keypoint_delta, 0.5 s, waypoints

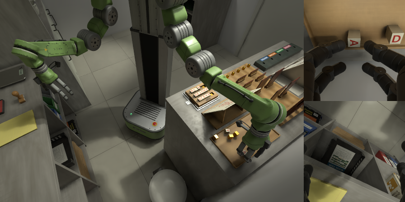R -521 617 540, 0 100 0, 89 0 -45, 126, tips 18 -74 147, 18 74 147, -18 74 147, -18 -74 147. L 392 687 217, 12 96 -24, 89 0 45, 24, tips 19 20 147, 18 -20 147, -18 -20 146, -18 20 146. Base. Camera 736, -3 80 60, 100 4 0

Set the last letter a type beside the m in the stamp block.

R500500500499499500499499500 L500510500489500495511500505t500494499i500506499m500505500r500495500 B500500500
